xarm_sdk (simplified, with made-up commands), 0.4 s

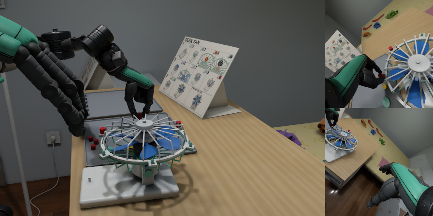R 419 -239 322, 0 0 -100, 91 42 0, 96, tips 15 -12 123, 21 106 124, 4 106 125, -13 107 122, -28 104 102. L 498 250 148, -4 -1 -100, -89 -46 4, 3, tips 15 -34 125, 16 -58 126, 7 -45 63, -10 -43 55, -22 -42 51. Base. Camera 574 -510 442, -2 94 -34, 100 2 -1
right.set_servo_cartesian([419.4, -239.3, 321.8, -180.0, 0.1, 114.6])
right.set_gripper_position(850)
right.move_thumb(15.0, -12.1, 123.1)
right.move_index(21.1, 105.7, 124.2)
right.move_middle(4.0, 106.3, 125.3)
right.move_ring(-12.5, 106.7, 121.6)
right.move_little(-28.1, 104.4, 102.2)
left.set_servo_cartesian([498.1, 249.8, 147.7, 177.8, 0.3, -62.6])
left.set_gripper_position(23)
left.move_thumb(15.5, -33.7, 124.6)
left.move_index(16.4, -57.9, 125.7)
left.move_middle(6.8, -44.7, 63.1)
left.move_ring(-10.1, -43.3, 55.5)
left.move_little(-21.9, -42.2, 50.7)
base.move(0.0, 0.0, 0.0)

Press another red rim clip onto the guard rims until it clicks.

right.set_servo_cartesian([419.6, -239.3, 321.7, -180.0, 0.1, 114.6])
right.move_thumb(14.9, -12.0, 123.1)
right.move_index(21.1, 105.6, 124.3)
right.move_ring(-12.6, 106.7, 121.6)
left.set_servo_cartesian([498.3, 249.8, 147.3, 177.7, 0.3, -62.6])
left.set_gripper_position(0)
left.move_thumb(16.8, -45.9, 121.2)
left.move_index(18.1, -45.6, 121.6)
left.move_middle(6.7, -44.2, 63.3)
left.move_ring(-10.4, -42.7, 55.7)
left.move_little(-21.5, -42.2, 50.7)
